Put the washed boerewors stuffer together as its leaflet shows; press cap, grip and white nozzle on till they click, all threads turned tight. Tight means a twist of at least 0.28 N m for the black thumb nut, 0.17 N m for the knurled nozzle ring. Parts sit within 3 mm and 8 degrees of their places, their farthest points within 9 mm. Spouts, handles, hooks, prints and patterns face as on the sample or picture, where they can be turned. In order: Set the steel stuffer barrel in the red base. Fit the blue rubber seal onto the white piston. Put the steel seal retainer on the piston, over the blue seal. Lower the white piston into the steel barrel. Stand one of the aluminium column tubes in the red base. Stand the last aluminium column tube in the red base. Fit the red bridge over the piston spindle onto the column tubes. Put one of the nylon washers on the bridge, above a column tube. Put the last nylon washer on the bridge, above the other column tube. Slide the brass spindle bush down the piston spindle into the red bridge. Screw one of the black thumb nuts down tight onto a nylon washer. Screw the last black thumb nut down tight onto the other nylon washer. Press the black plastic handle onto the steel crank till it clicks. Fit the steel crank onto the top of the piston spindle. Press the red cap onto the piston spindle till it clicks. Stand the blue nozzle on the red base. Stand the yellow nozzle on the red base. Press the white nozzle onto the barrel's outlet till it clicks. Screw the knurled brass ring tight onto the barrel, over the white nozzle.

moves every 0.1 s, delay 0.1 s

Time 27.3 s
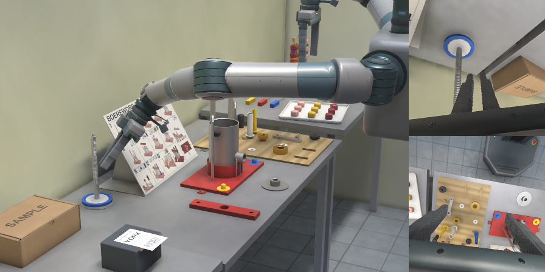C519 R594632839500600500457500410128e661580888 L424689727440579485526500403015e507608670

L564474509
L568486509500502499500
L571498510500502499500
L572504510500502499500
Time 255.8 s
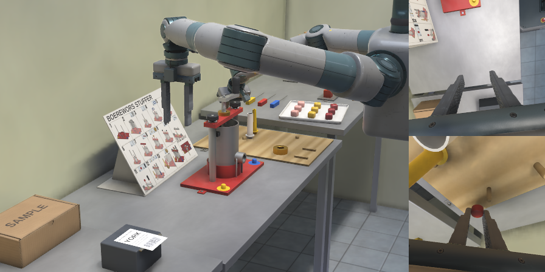C519 R523713923482587547407500464026e613622878 L481650705500600500589500454057e523580630

R499439470500495500500e510463506
R499443461500495500500e506463503
R498450452500495499500e503469500
R498456446500495499500e500474498
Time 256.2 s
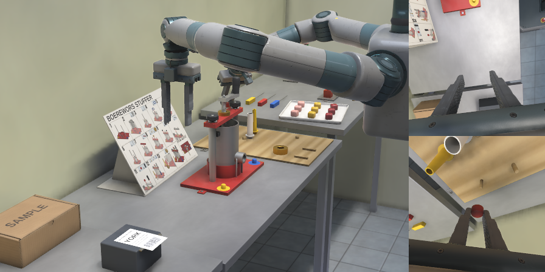C519 R523693913479586546409499460026e618609881 L481650705500600500589500454057e523580630

R498460443500495499500e497476496
R498462441499495500500e495478495
R498463439499495500500e492478493
R497463439499494500500e489478491
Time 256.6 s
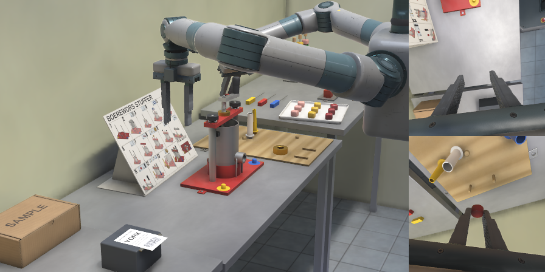C519 R522680894477586545411500454026e619600881 L481650705500600500589500454057e523580630

R497463439500494500500e485477488
R497463439500495500500
R498463439500495500500
R498464439500495499500
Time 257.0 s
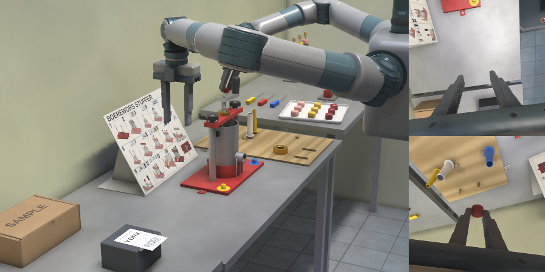C519 R520668874474586543414500449026e616592878 L481650705500600500589500454057e523580630

R498464440500495499500
R497464439499494500500
R498464439499494500500
R498463440500495500500
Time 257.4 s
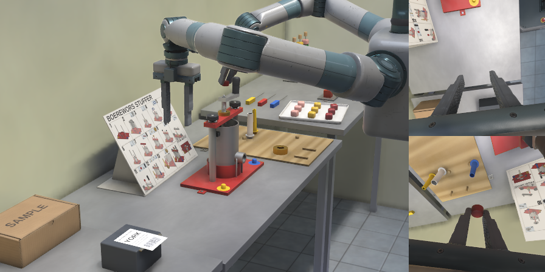C519 R519656854471586541418500443026e610584873 L481650705500600500589500454057e523580630

R498463440500495500500e477474473
R498463440500495500500e477474471
R498464440500494500500e478474469
R498464440500494500500e478476468
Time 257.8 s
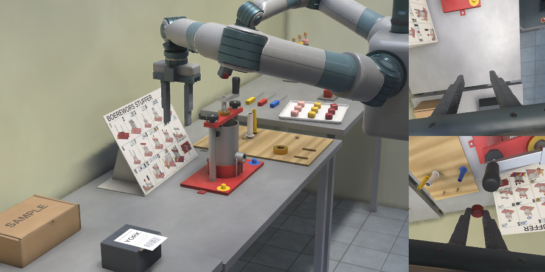C519 R518644834469586540421500439026e603576864 L481650705500600500589500454057e523580630

R498464440499494500500e478477466
R498466440499495500500e479477464
R498474443499495500500
R499485447500494500500
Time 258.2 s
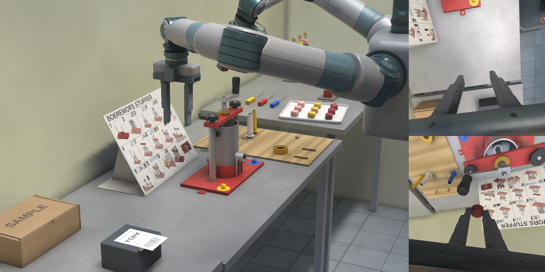C519 R517633814467586537425500434026e596567854 L481650705500600500589500454057e523580630

R499502457500494500500
R499518466500495500500
R500534477500495500500
R501542486500496500500
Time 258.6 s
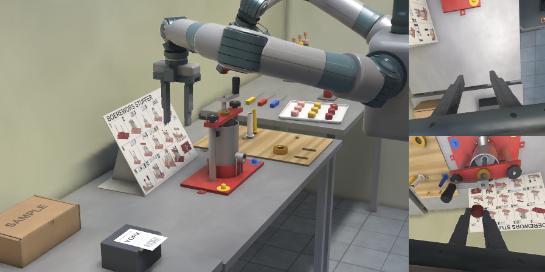C519 R516634799465586536429500429026e590565845 L481650705500600500589500454057e523580630

R501539493499496500500
R501529497
R502517500
hold
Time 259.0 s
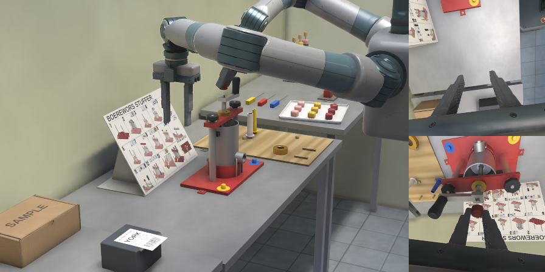C519 R515646797463587534432500426026e586571844 L481650705500600500589500454057e523580630

hold
hold
R501499500
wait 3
R502499501
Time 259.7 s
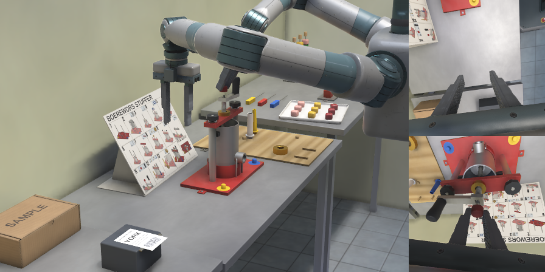C519 R515647797463587534432500426026e586573844 L481650705500600500589500454057e523580630

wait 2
R502500501
R502501501
R502503501501500501500
R502504500
R502505500
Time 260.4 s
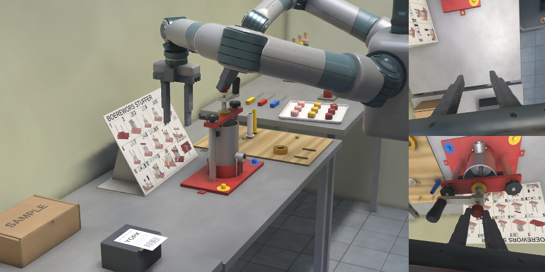C519 R516648797463586534432500426026e586573845 L481650705500600500589500454057e523580630

R502506500
R502507501
R502507501
R501507501
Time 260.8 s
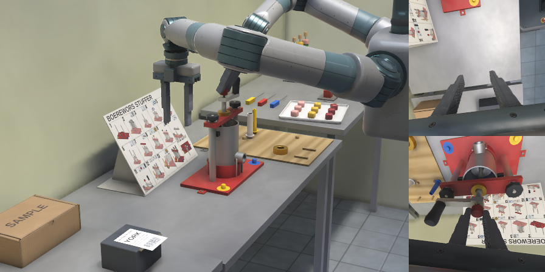C519 R516650797463586534432500426026e585574845 L481650705500600500589500454057e523580630

R501506500
R501507500
R501506500
R501507501
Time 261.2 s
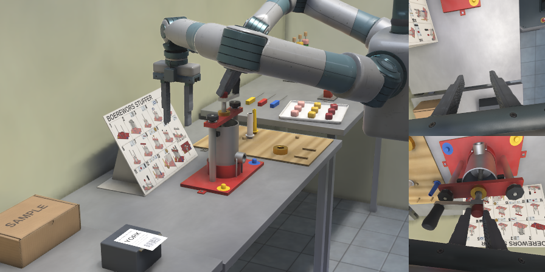C519 R516653797463586534432500426026e584576845 L481650705500600500589500454057e523580630

R501509501
R501511501
R501513501
R501515501
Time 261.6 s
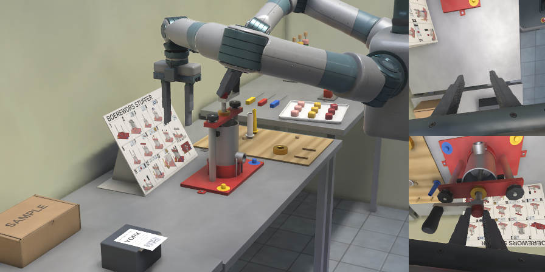C519 R516653797462586535432500426026e584576845 L481650705500600500589500454057e523580631

R501517501
R501520501
R501522501
R500501501
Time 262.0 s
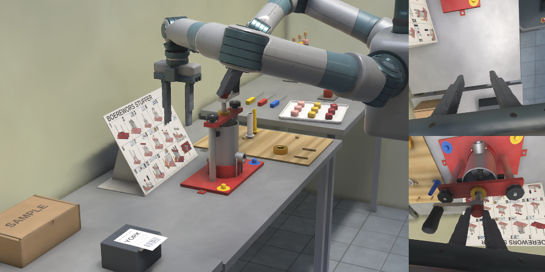C519 R516653797461585535432500426026e584576844 L481650705500600500589500454057e523580631

hold
hold
hold
R502501500500500501500
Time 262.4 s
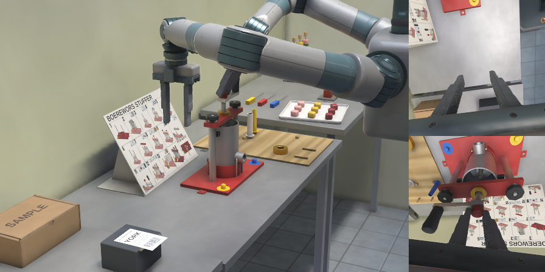C519 R516653797463586535432500426026e584576844 L481650705500600500589500454057e523580631

hold
hold
hold
R501500501499500499500
R501499501499501499500
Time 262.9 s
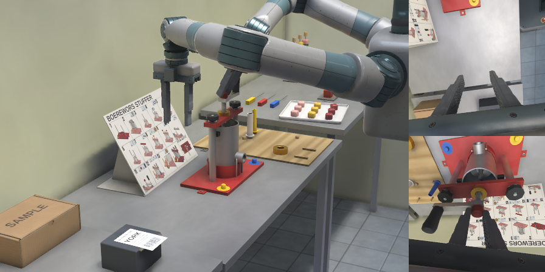C519 R516653797462586535432500426026e584576844 L481650705500600500589500454057e523580630

R501498501499502499500
hold
R501498500500502500500
hold
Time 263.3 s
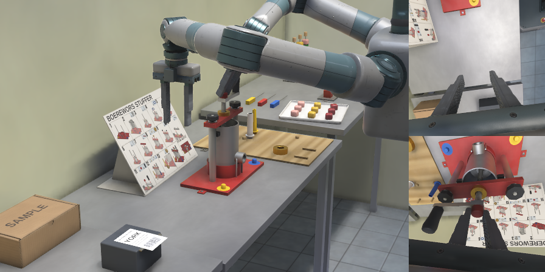C519 R516653797463586535431500427026e584576844 L481650705500600500589500454057e523580630

hold
hold
R502498501500500499512
hold
hold
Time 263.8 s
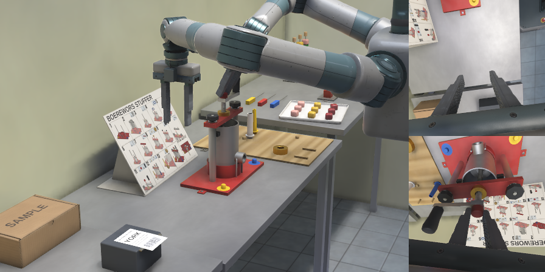C519 R516653797463586535431500428029e584576844 L481650705500600500589500454057e523580630

R502499500500500500500
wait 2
R502493500
R502484501499501500500
R502469503498501499500
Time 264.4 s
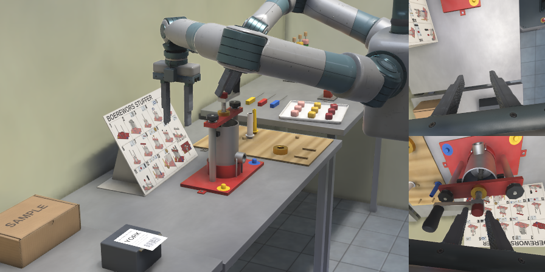C519 R516652797464586535431500428038e584576844 L481650705500600500589500454057e523580630

R503457507498502498504
R504453516498503498500
R505458526497503498500
R507471539496504497500
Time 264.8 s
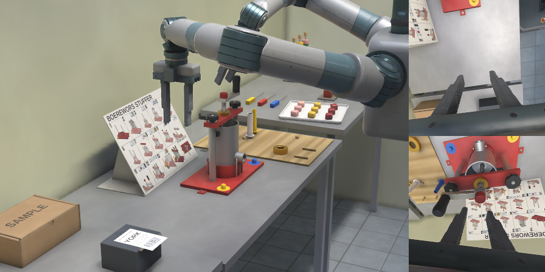C519 R516640799466588534429500429042e588570845 L481650705500600500589500454057e523580630

R508485552496504497500
R510500561496504497500
R510511566496504497500e530516539
R510519567496504497500
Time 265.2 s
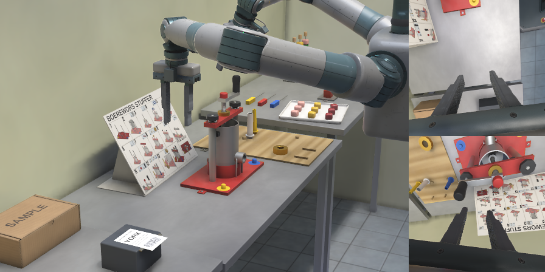C519 R518634814470590531426499432042e596569855 L481650705500600500589500454057e523580630

R510524567497504497500
R510530565497504497500
R510535562497504497500
R510543557496504497500
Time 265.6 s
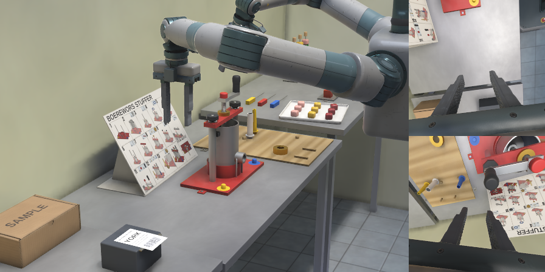C519 R521641835475592529423499436042e606576867 L481650705500600500589500454057e523580630

R509549551496504497500
R507555544497504497500e510533516
R506561536497503497500e506533512
R505565527497503497500
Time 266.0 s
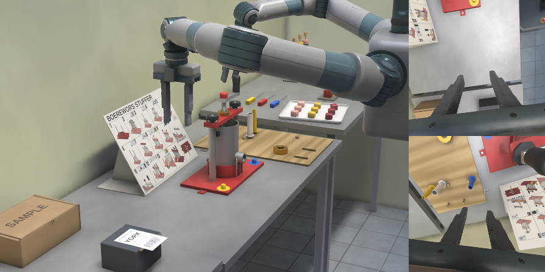C519 R523657853480595525420499439042e613587875 L481650705500600500589500454057e523580630

R505568519497503497500
R504566511497503498500
R503561505
R502548502499502499500
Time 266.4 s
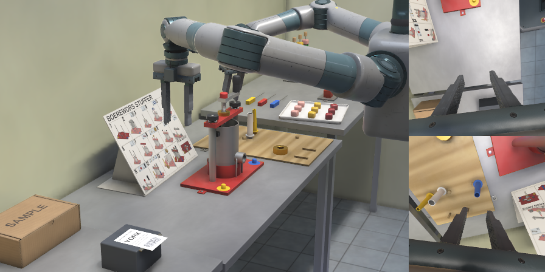C519 R524679861484596522418500442042e613599878 L481650705500600500589500454057e523580630

R502533500
R502518499499501500500
hold
hold
